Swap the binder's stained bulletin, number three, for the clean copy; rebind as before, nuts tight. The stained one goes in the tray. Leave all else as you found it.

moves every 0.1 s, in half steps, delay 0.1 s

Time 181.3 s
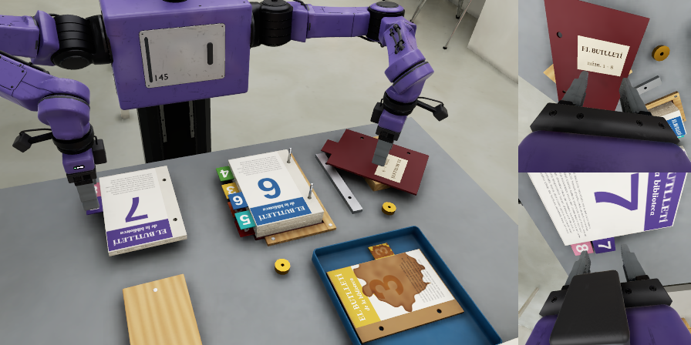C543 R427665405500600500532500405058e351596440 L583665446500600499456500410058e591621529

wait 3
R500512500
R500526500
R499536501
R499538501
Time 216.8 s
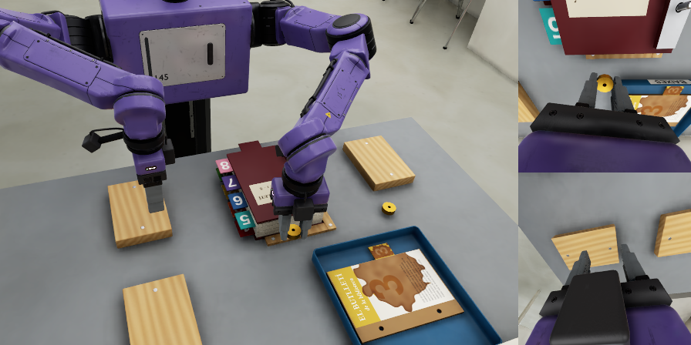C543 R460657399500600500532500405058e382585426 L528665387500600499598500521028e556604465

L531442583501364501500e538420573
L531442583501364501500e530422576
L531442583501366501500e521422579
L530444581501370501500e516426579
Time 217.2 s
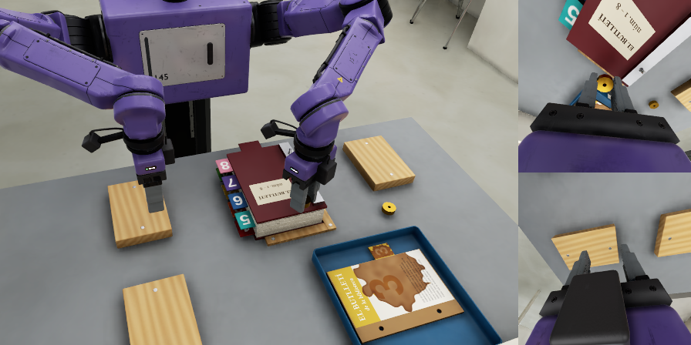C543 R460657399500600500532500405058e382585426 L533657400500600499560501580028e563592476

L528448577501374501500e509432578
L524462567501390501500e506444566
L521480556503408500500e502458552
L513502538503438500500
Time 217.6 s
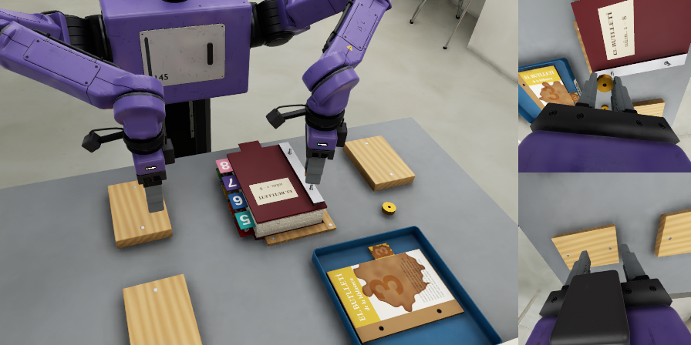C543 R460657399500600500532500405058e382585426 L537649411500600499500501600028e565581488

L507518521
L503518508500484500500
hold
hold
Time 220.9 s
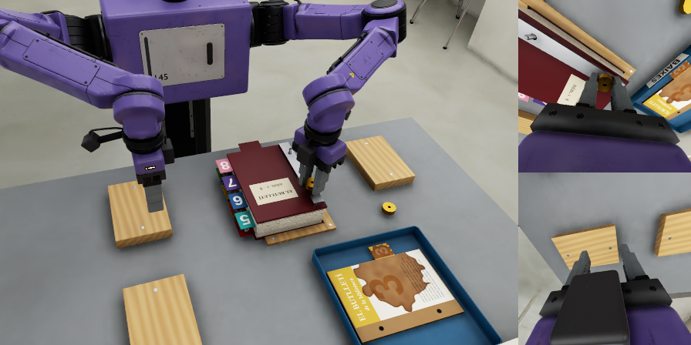C543 R459657399500600500532500405058e382585426 L538662415500600499559499420027e579604488

L501506501500656500500
L503506500500658500500e507544496
L503506500500658500500
L503506500500658500500e504548493
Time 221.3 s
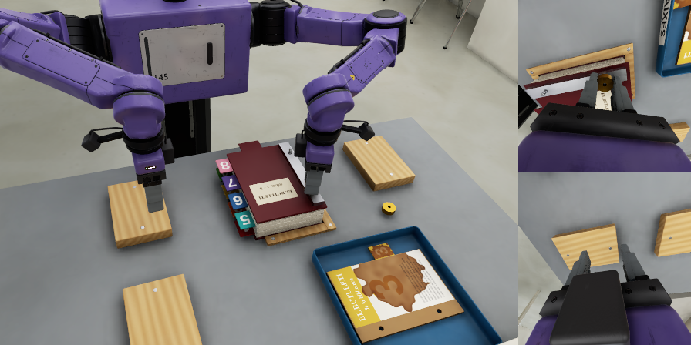C543 R459657399500600500532500405058e382585426 L538662415500600499481499402027e580610488

L503506500500658500500
L503506500500656500500
L501506499500656500500e501542496
L501506499500656500500
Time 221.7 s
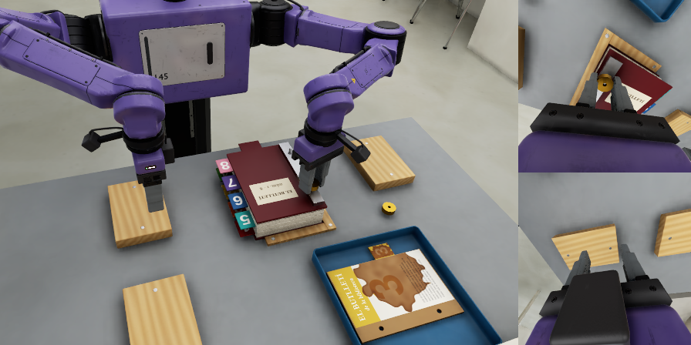C543 R459657399500600500532500405058e382584426 L539662415500600500415500447027e581616487

L501506499500658500500e498544493
L501506499500658500500
L500506497500658500500e494550492
L500506497500650500500
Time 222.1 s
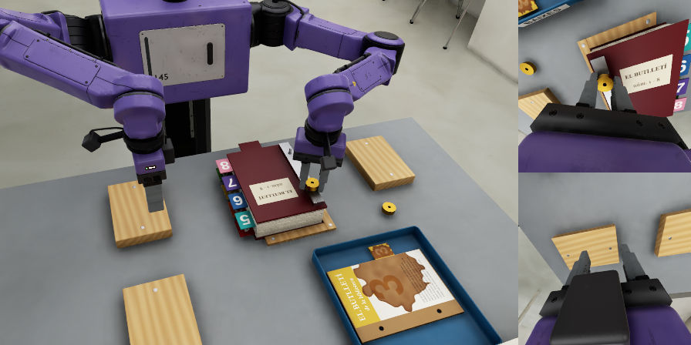C543 R459657399500600500532500405058e382585426 L539662415500600500404500527027e580622486

L500506497500612500500
hold
L499504499500530500500
hold
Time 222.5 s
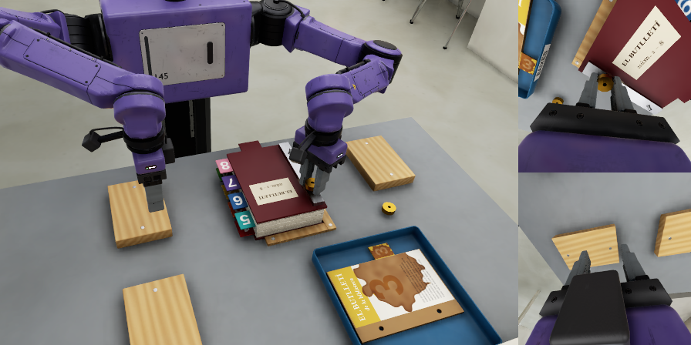C543 R460657399500600500532500405058e382584426 L539662415500600500433500574027e580627485

hold
hold
L499506499500456500513
L499504499500408500500e503482503
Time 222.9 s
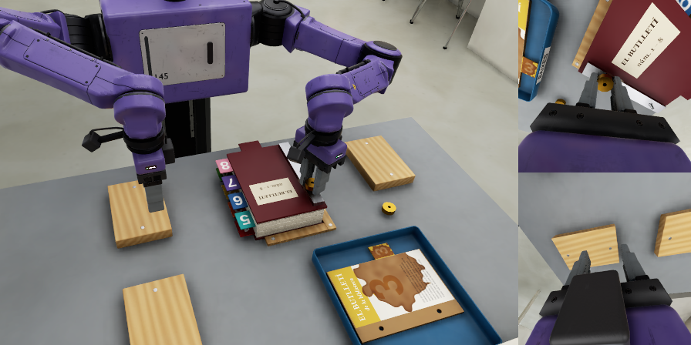C543 R460657399500600500532500405058e382584426 L539662415500600500435500576027e580628485

L499504499500370500500
L500498500500354500500
L501498501500348500500e503458506
L501498501500346500500
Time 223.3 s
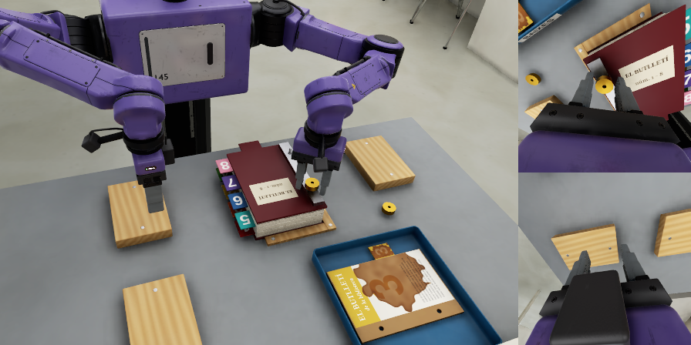C543 R459657399500600500532500405058e382584426 L539663415500600500402500521040e580624486

L500500500500344500500e502460507
L500498500500344500500
L500500500500344500500e499464504
L500498500500344500500
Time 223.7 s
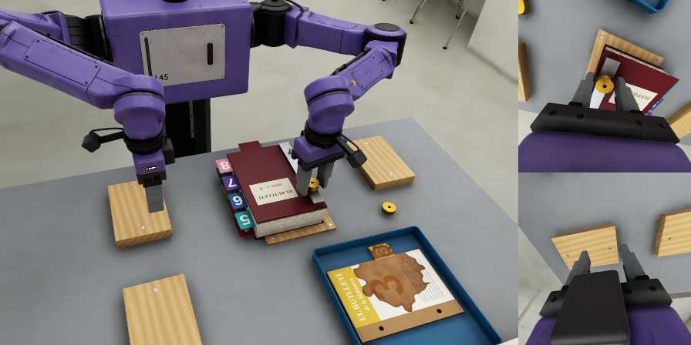C543 R460657398500600500532500405058e382585426 L539663415500600500418500442040e581617487

L500500500501346499500e496468501
L500498500501346499500
L500500500501346499500
L500498500500344500500e494462506
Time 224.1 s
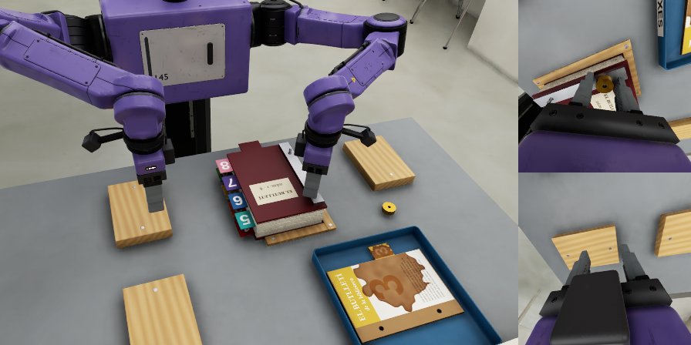C543 R460657399500600500532500405058e382585426 L539663415500600500487500401040e580611488

L500498500500344500500
L500498500500344500500e492464503
L500500500500344500500
L500500500500344500500e489462503
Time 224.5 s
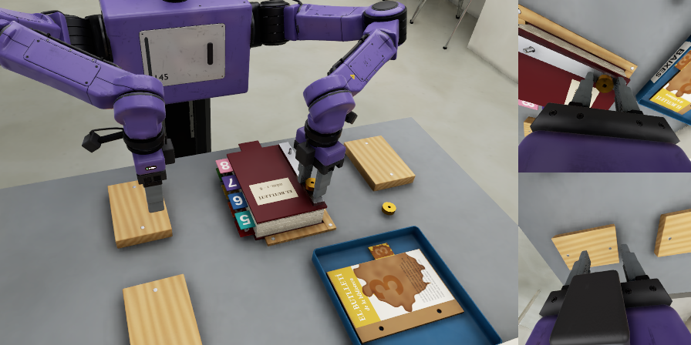C543 R460657399500600500532500405058e382585426 L539663415500600500564500423040e579605488

L500500500500344500500
L501498501500344500500e486460503
L501498501501344499500
L501498501501346499500e482458502
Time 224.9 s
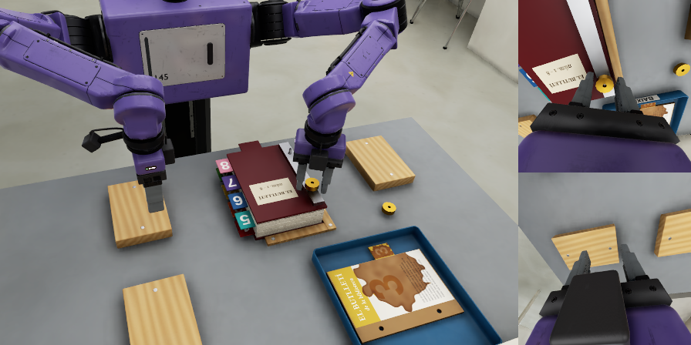C543 R460657399500600500532500405058e382585426 L539663415500600500600500496040e577599489

L500498500500346500500
L500500500500344500500e477456503
L500500500500344500500
L500500500500344500500e470454502
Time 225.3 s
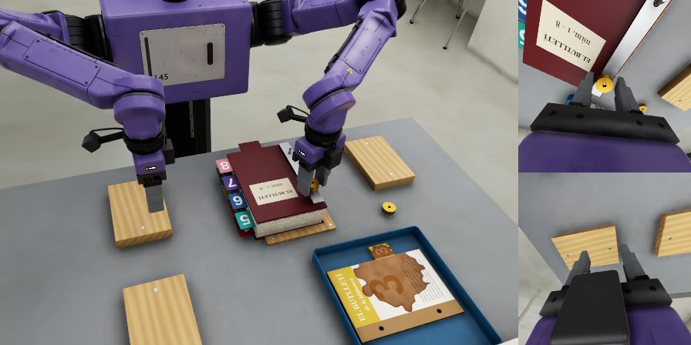C543 R460657399500600500532500405058e382585426 L539663415500600500571500571040e574592489

L500498500500344500500
L500498500500352500500e466454501
L500498500500390500500
L500498500500444500460
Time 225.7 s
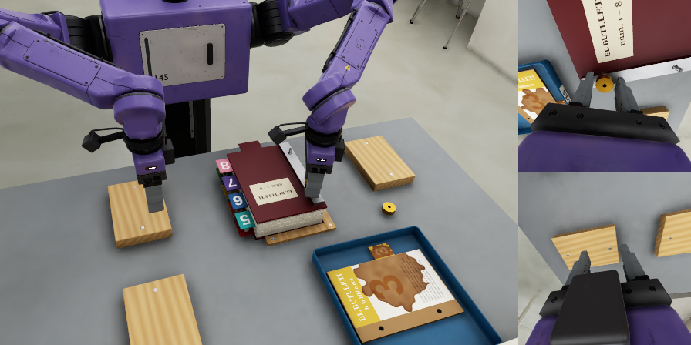C543 R460657399500600500532500405058e382585426 L539662415500600500497500600040e569584490

L500500500500518500500e507508501
L500500500500582500500
L500500500500624500500e533544501
L500500500500644500500
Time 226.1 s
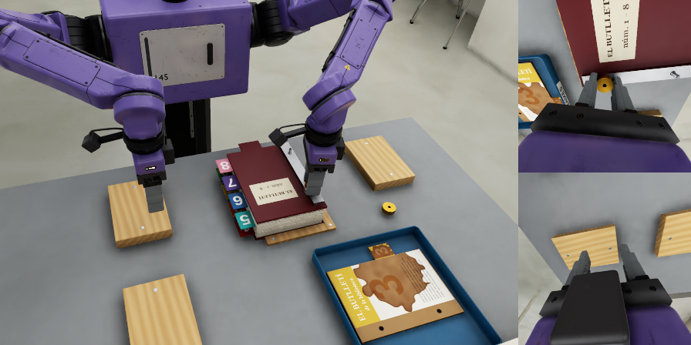C543 R460657399500600500532500405058e382585426 L539662415500600500505500600028e568583490

L500500500500652500500e534552499
L500500500499654501500
L500500500499656501500e528550499
L500500500499656501500
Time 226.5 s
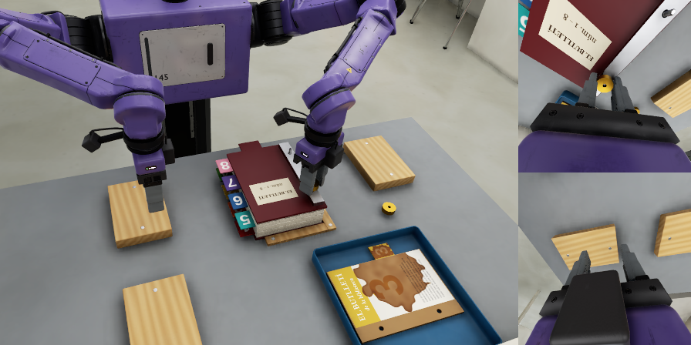C543 R460657399500600500532500405058e382585426 L539662415500600500575500566028e573591489

L500500500499656501500e524550498
L500500500499654501500
L500500500499654501500e518546498
L500500500500654500500
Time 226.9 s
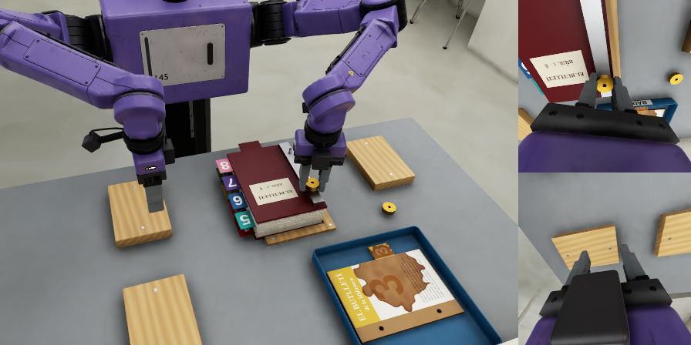C543 R460657399500600500532500405058e382585426 L539662415500600500599500489028e577598489

L500500500500656500500e514544497
L500500500500656500500
L500500500501656501500e511544497
L500500500501656501500
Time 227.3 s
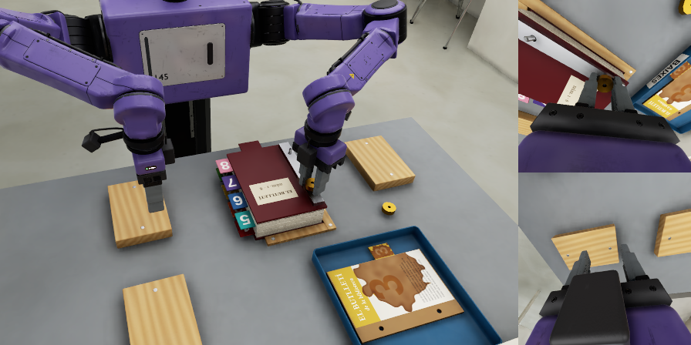C543 R460657399500600500532500405058e382584426 L539662415500600500559499419028e579604489

L500500500501656501500e507542496
L500500500500656500500
L500500500499656501500e507542498
L500500500499656501500
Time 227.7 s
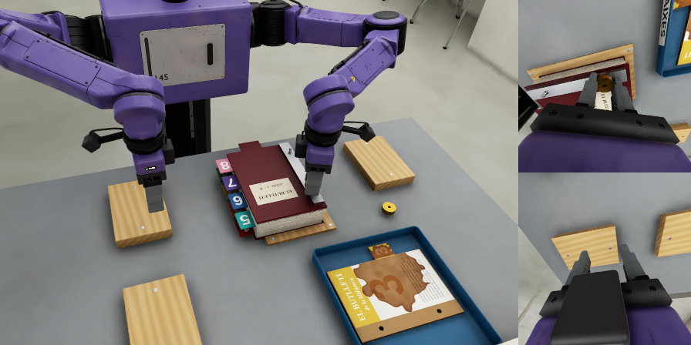C543 R460657399500600500532500405058e382585426 L539662415500600500480500402028e580610488

L500500500501654501500e503540494
L500500500500654500500
L500500500500656500500e501540496
L500500500500656500500
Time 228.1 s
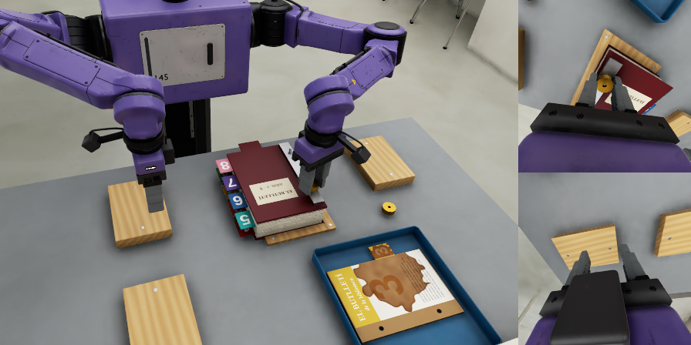C543 R460657399500600500532500405058e382585426 L539663415500600500415500448028e580616487

L500500500500656500500e500544494
L500500500500656500500
L500500500499656501500e496546493
L500500500499648501500
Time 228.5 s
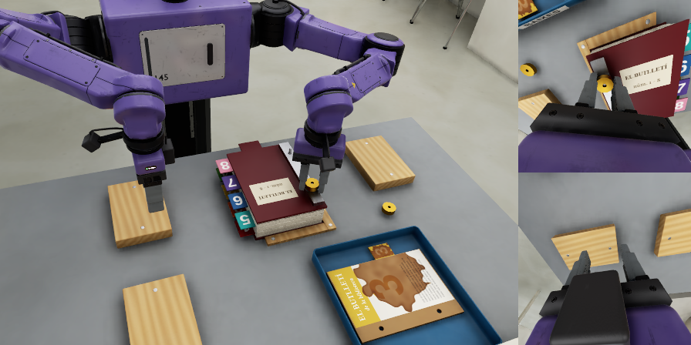C543 R460657399500600500532500405058e382585426 L539663415500600500404500528028e580622486

L500500500500608500500
L500500500500564500500
hold
hold
